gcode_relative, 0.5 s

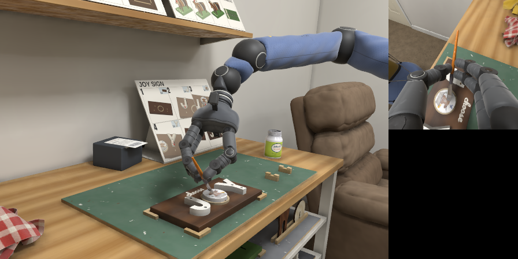R 639 167 114, -26 67 -69, 93 36 -1, 2, tips 0 -13 176, 15 11 178, -15 10 177. Base. Camera 238 725 345, 60 -78 -20, -79 -62 5

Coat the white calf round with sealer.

G91 G1 X-18.4 Y-9.1 Z0.0 A0.0 B0.0 C0.0 S0.0
